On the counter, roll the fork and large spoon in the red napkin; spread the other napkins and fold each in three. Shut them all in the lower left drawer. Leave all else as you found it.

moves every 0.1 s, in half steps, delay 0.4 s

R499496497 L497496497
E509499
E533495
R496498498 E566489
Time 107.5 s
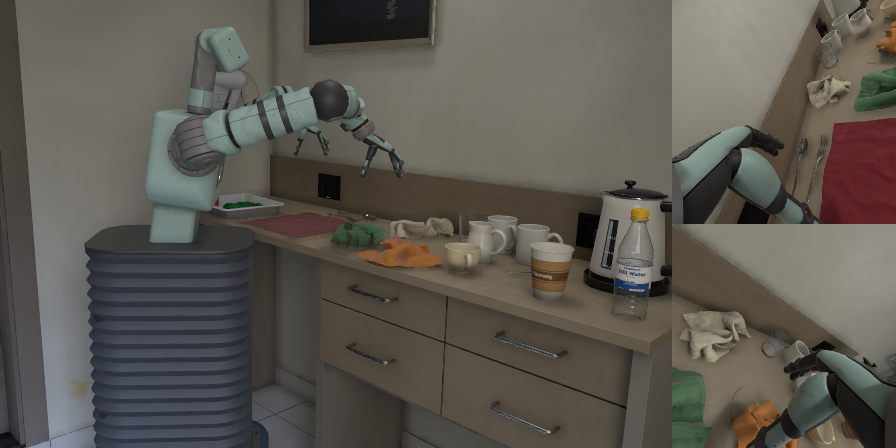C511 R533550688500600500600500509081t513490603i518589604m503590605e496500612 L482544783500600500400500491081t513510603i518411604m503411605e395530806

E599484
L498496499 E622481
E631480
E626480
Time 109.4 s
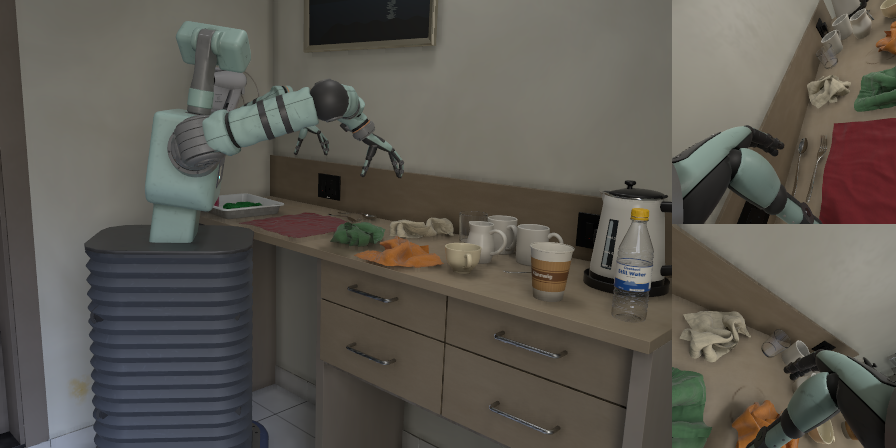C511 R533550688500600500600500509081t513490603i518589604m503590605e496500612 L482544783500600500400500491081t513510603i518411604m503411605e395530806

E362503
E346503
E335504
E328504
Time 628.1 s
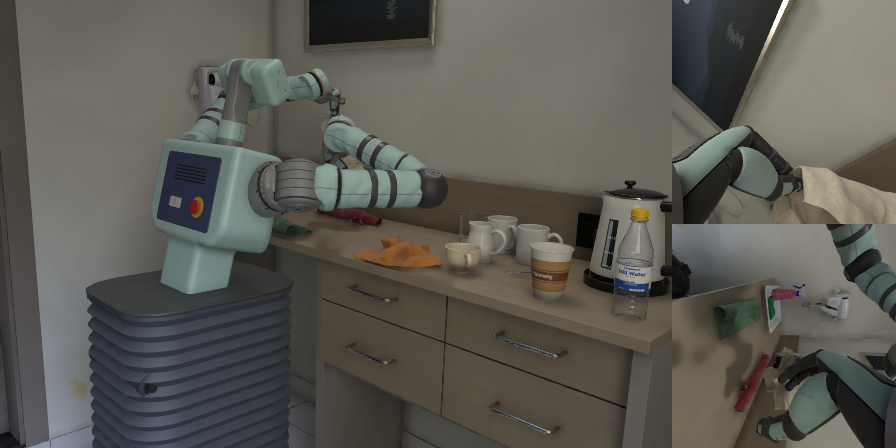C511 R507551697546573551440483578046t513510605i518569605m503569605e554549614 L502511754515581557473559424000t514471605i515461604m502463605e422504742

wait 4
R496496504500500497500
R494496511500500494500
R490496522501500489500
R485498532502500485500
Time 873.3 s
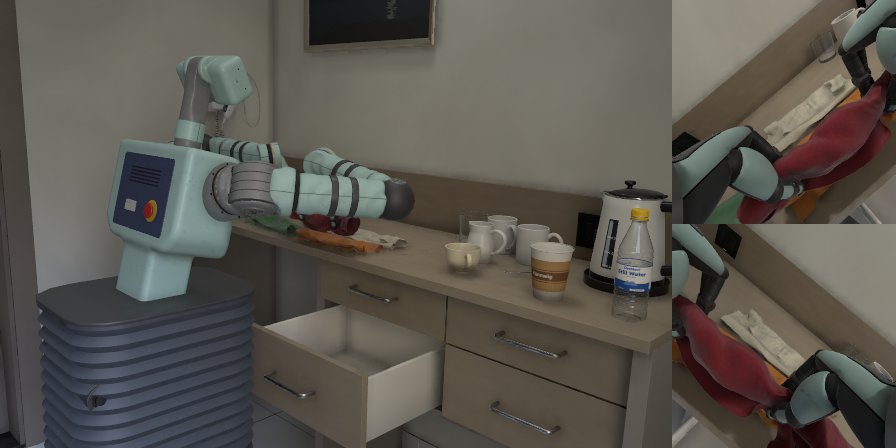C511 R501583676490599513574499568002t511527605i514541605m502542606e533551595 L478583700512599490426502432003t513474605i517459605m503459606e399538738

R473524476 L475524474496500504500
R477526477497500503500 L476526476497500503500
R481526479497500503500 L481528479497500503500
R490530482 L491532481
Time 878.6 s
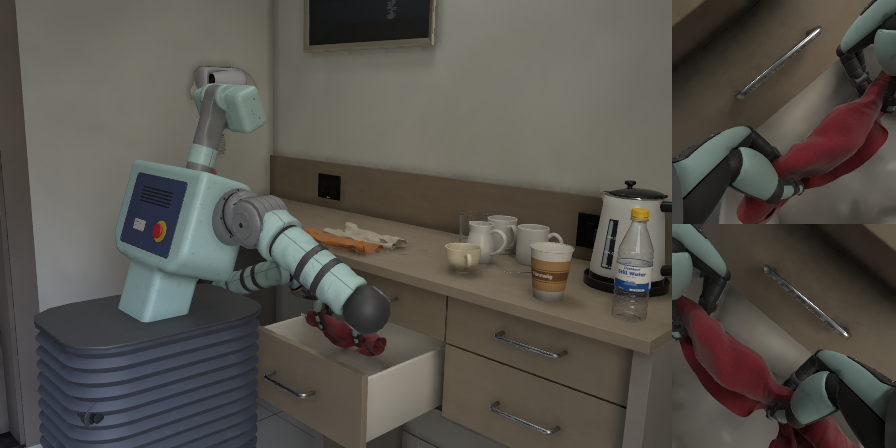C511 R519649636494599516574494567002t511527605i514541605m502542606e514600539 L496649661515599492426506433003t513474605i516459605m503459606e409634678

hold
hold
hold
hold
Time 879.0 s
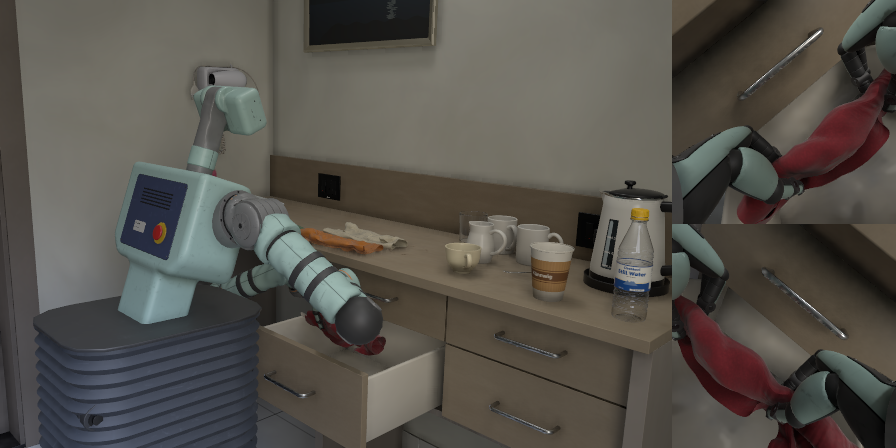C511 R519649636494598516574493567002t511527605i514541605m502542606e512602539 L496649661516599493426507433003t513474605i517459605m503459606e407634674

Le516488545
Le533472585
Le543460596
Le549450593
L499496499e553438587
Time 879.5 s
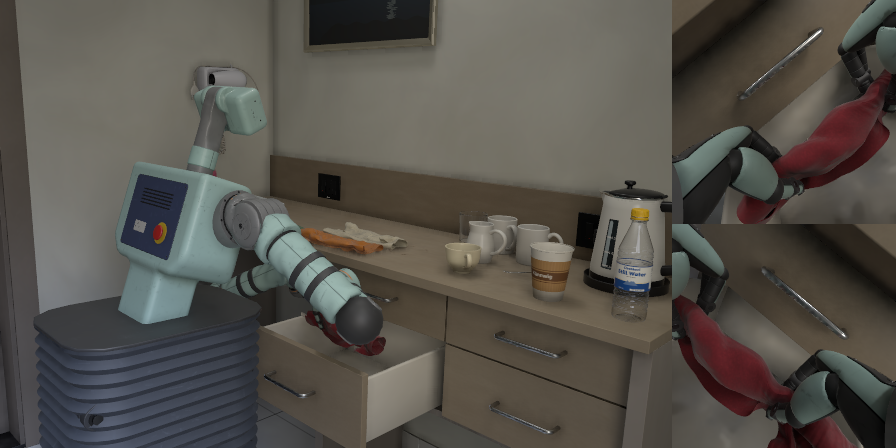C511 R519649636494598517574493567002t510527605i514541605m502542606e512601539 L496649661516599493427507433003t513474605i517459605m503459606e407634674

Le558424580
Le561412571
Le565402560
L499496501e557408543
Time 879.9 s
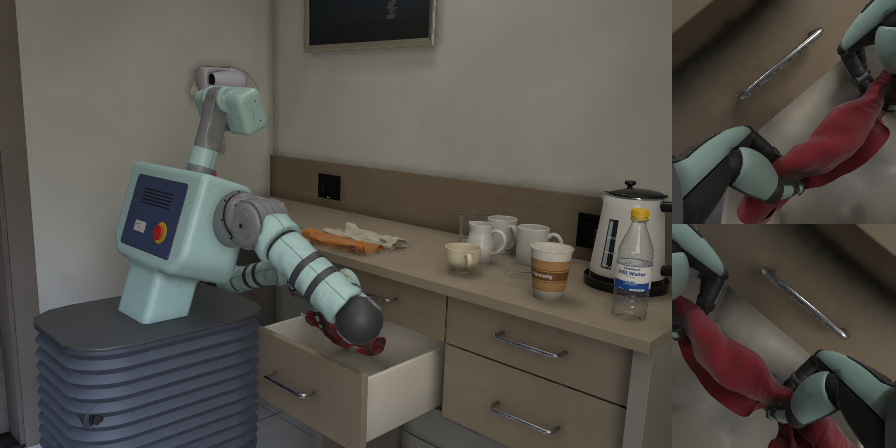C511 R519649636494598516574493567002t510527605i514541605m502542606e512601539 L496649661516598494427508433003t513474605i517459605m503459606e418623698

Le531446520
hold
hold
R500500500 L499502501
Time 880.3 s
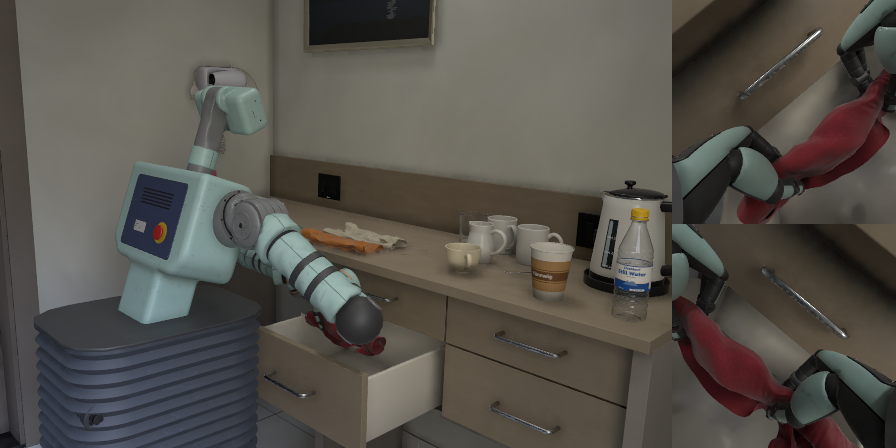C511 R519649636494598516574493567002t510527605i514541605m502542606e512601539 L496649661516598494427508433003t513474605i517459605m503459606e431603710

R503508503500500497500 L503508503501500499500
R507518507502500496500 L505516506503500497500
R509524508504500496500 L508524509503500495500
R511526509505500493500 L511528509503500495500
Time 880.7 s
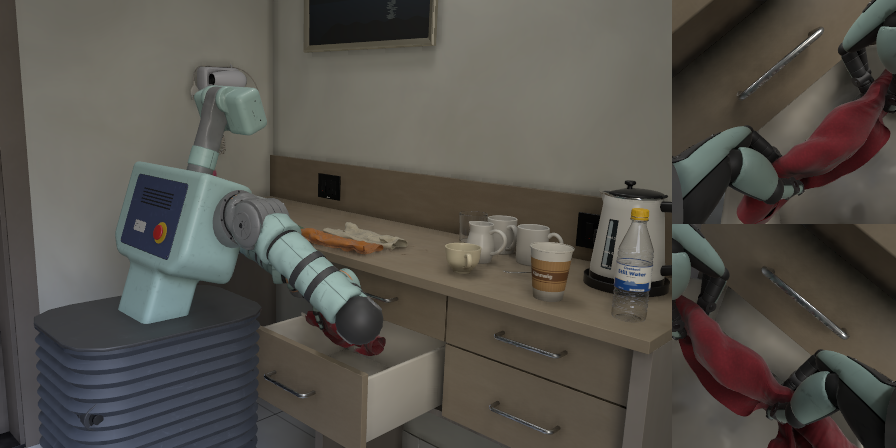C511 R519649636494598516574493567002t511527605i514541605m502542606e512601539 L496649661516599493427507433003t513474605i517459605m503459606e432601711

R511528509505500493500 L511528509506500495500e505500493
R511530509506500495500 L511528512506500495500
R512530511505500493500 L512528511505500493500
R513528512505500493500 L513528512505500493500
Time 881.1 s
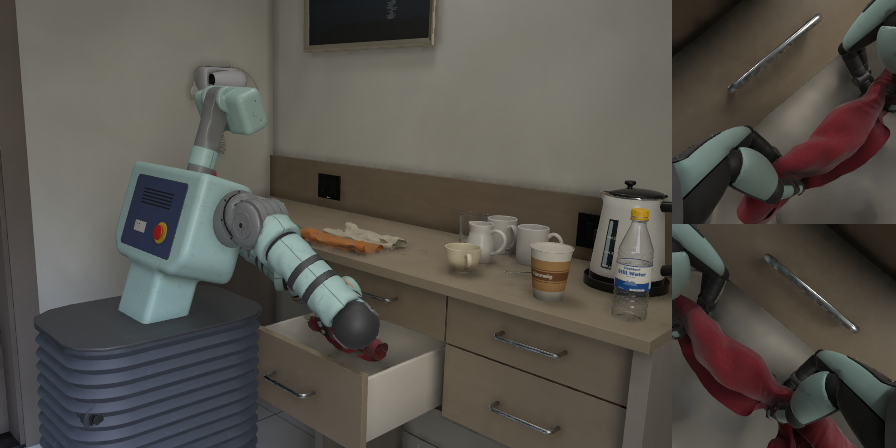C511 R521654638497598518573490567002t511527605i514541605m502542606e510604540 L498654662518598495427510433003t513474605i517459605m503459606e432602710

R515524514506500495500 L515524514505500493500
R519520515506500495500 L516522515505500493500
R519518518505500493500 L517520519506500495500
R519518518505500493500 L519518521506500495500e510496493
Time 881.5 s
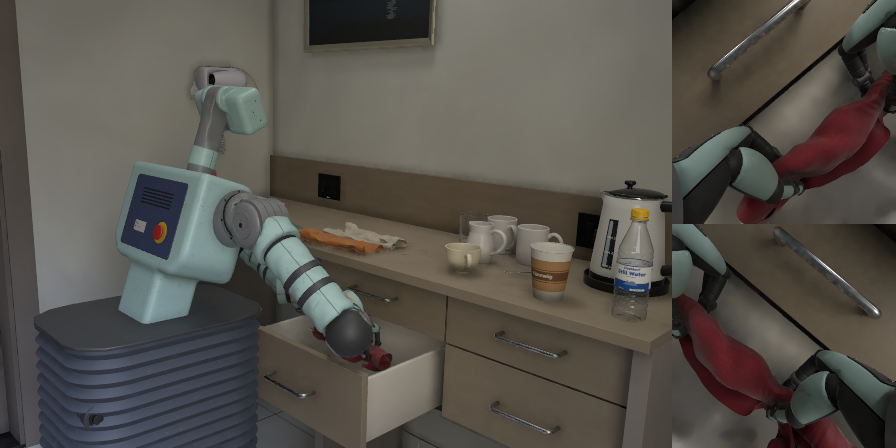C511 R525662641502597522572483567002t511527605i514541605m502542606e507610542 L502662665523597500428517433003t513474605i517459605m503459606e432604708

R520518520506500492500 L520518520505500493500e510496491
R522518518506500492500 L519518518505500493500e508500488
R517516517506500495500 L516516518505500493500e506502489
R511512512504500496500 L512512513504500496500
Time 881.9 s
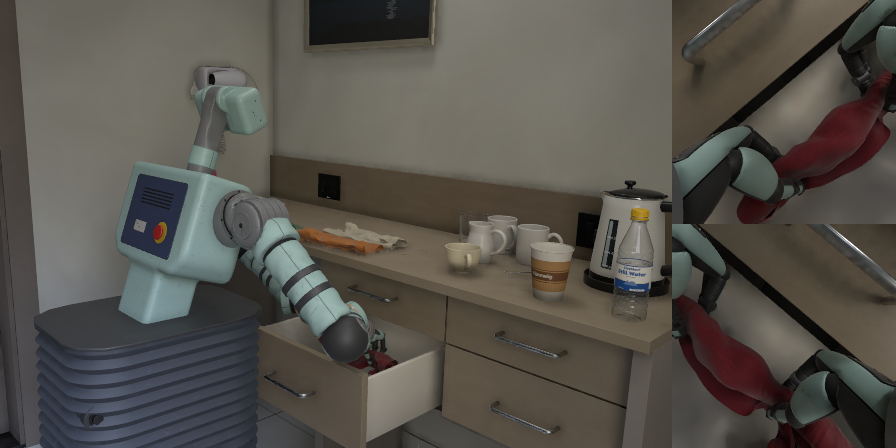C511 R529667645506596526571478566002t511527605i514541605m502542606e505614545 L507667669527596504428523434003t513474605i517459605m503459606e434604706

R507506507 L507506507503500497500
hold
R499496501501502499500
L499496501
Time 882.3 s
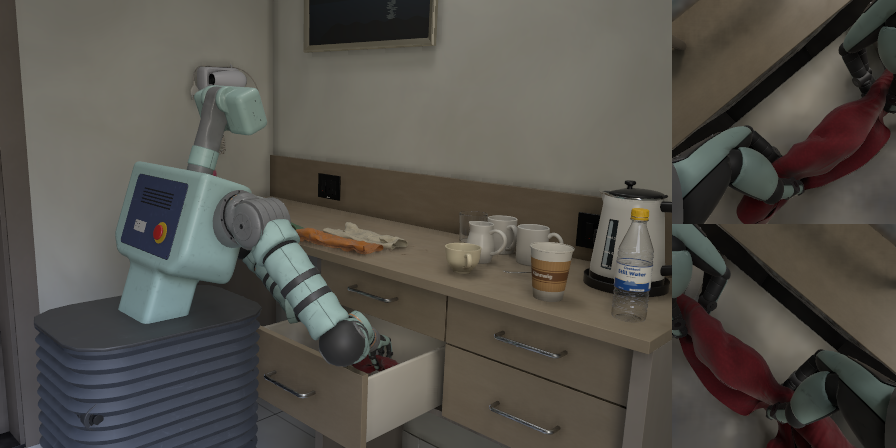C511 R533672649510595530570472565002t511527605i514541605m502542606e504617549 L511672673531595507429528435003t513474605i517459605m503459606e435604704

hold
hold
hold
Re532476506
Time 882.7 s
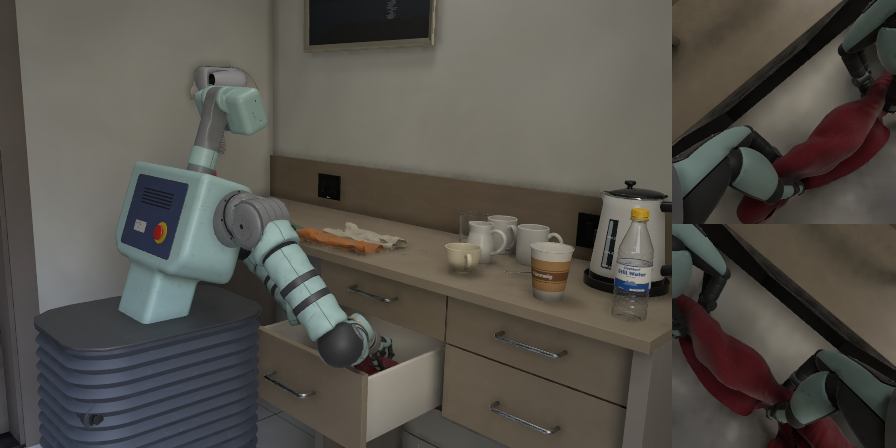C511 R534672649511595531570471565002t511527605i514541605m502542606e503618549 L512672674532595508430529435003t513474605i517459605m503459606e435605704

Re559454512
Re564448518
Re561448523
Re555448529 L497496500
Re551450533
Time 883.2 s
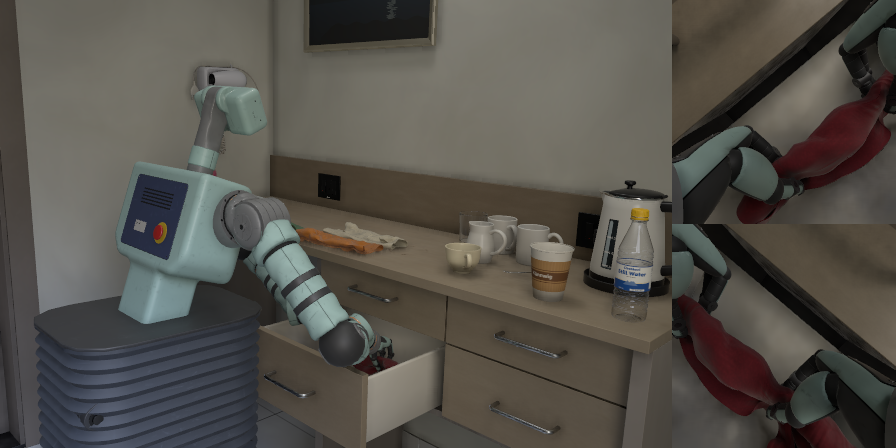C511 R534672649511594531570471565002t510527605i514541605m502542606e510613550 L512672674532595508430529435003t513474605i517459605m503459606e435604704

Re545454535
hold
hold
R499496499
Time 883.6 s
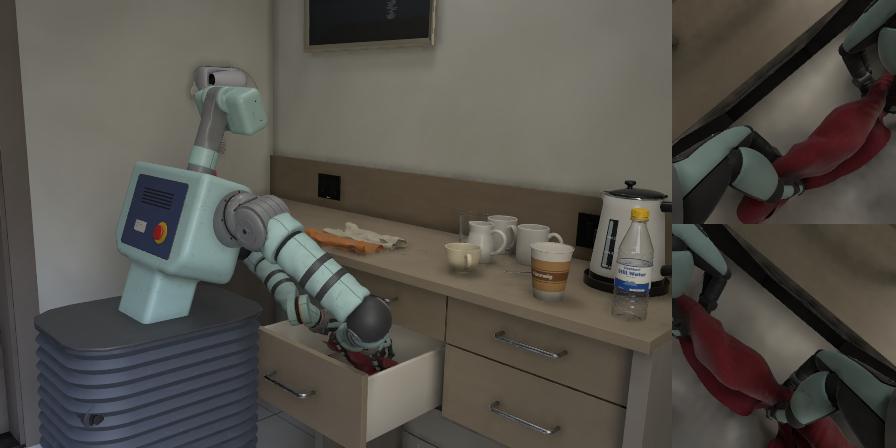C511 R534672649511594531570470565002t511527605i514541605m502542606e519605554 L512672674532595508430529435003t513474605i517459605m503459606e435604704

hold
hold
R503498503 L500498503
R505500506 L505500506501500499500
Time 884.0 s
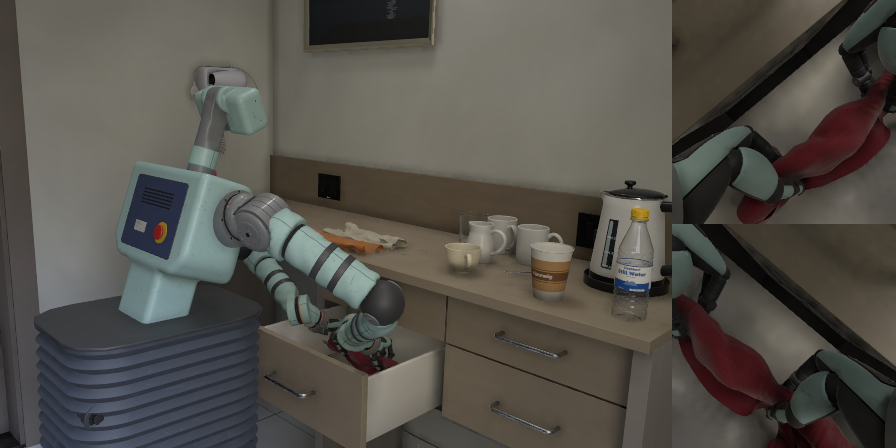C511 R534672649511594531570471565002t511527605i514541605m502542606e524599558 L512672674532595508430529435003t513474605i517459605m503459606e435604704

R509502510501500499500 L511502512
R515504516503500497500e505506520 L515506516502500496500
R517506519 L516506518
R519506518500500497500 L519506518503500497500
R519506518502500496500 L519506518
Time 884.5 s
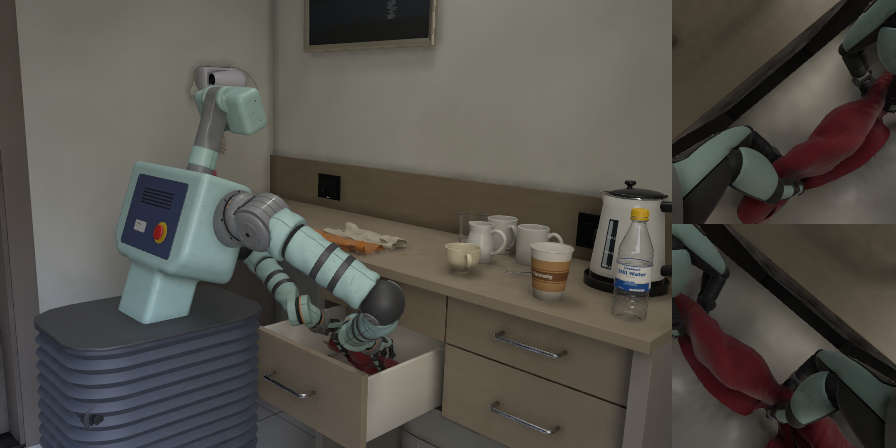C511 R535673650511594531570471565002t511527605i514541605m502542606e524600559 L513673675532594509430530435003t513474605i517459605m503459606e435604703

R519506518503500497500 L516506518503500497500
R517506517503500497500 L516506518e511496485
R513508515 L513508515500500497500e511496485
R509508510501500499500 L509508510
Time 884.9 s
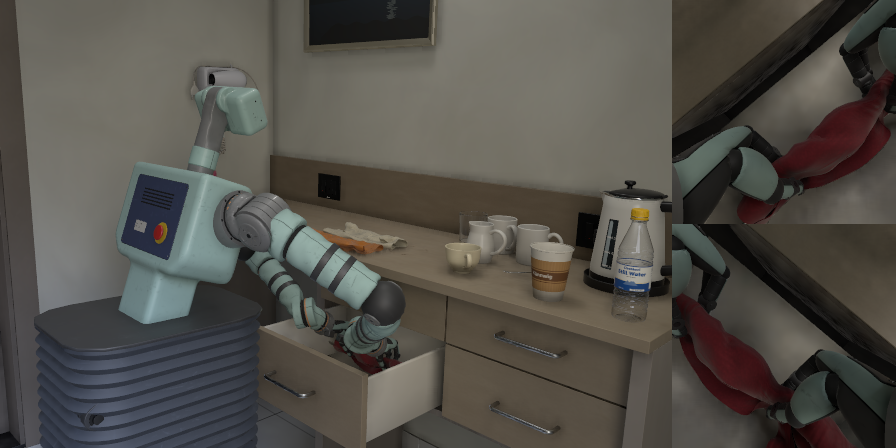C511 R540675654513594532570468564002t511527605i514541605m502542606e525601563 L517675679534594510430532436003t513474605i517459605m503459606e437605701

R505508506 L504508507
R503510503 L501510504
R501510501 L500510503
R499510501 L499510501
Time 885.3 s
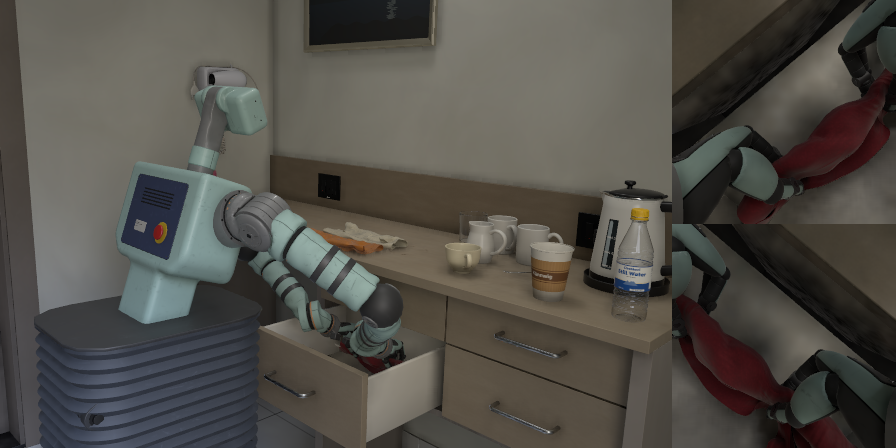C511 R544678658514593534569466564002t511527605i514541605m502542606e524604567 L521678682535593511431534436003t513474605i517459605m503459606e438604698

R499510501 L499508501
R500506500 L500506500
R500502500 L500502500
L499500501
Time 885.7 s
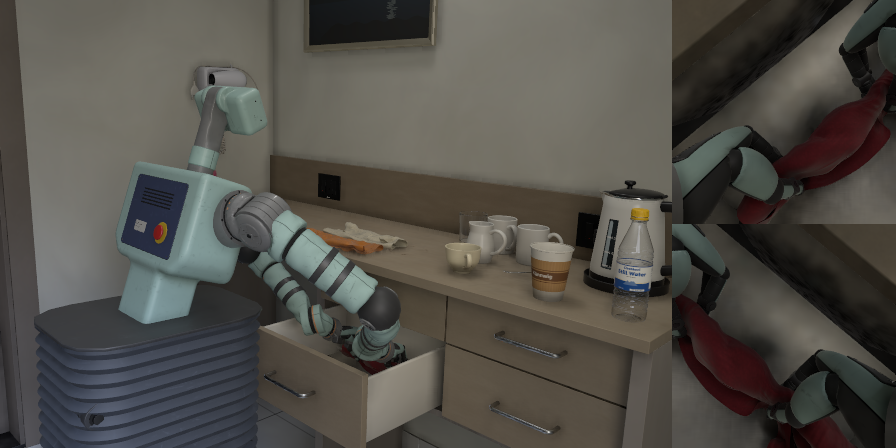C511 R545681659514593534569466564002t511527605i514541605m502542606e523606568 L522681683535593511431534436003t513474605i517459605m503459606e438606696

hold
hold
hold
R499500501 L497498500
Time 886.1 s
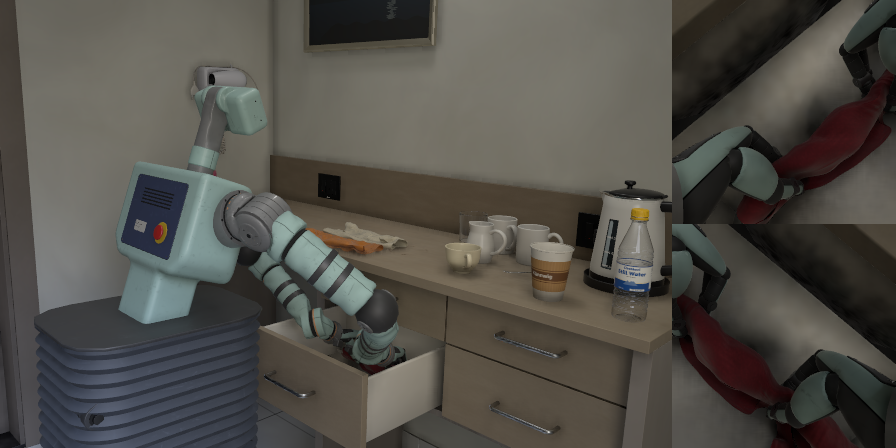C511 R545683659514593534569466564002t511527605i514541605m502542606e522607568 L523683684535593511431534436003t513474605i517459605m503459606e438606694

R499502501 L497502500
R499500499
R499498499
L497496500
hold
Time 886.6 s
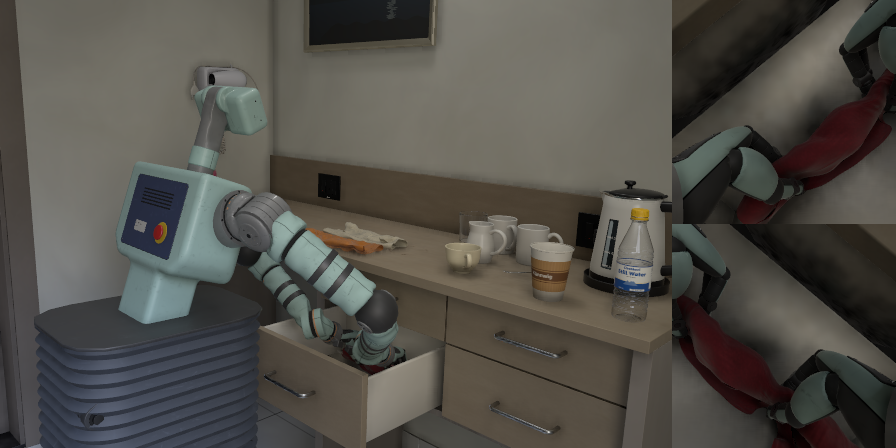C511 R545683659514593534569466564002t510527605i514541605m502542606e522607569 L522683684535593511431534436003t513474605i517459605m503459606e438607694

hold
R499500499 L497500500
R499504499 L497504500
hold
R499502501
hold
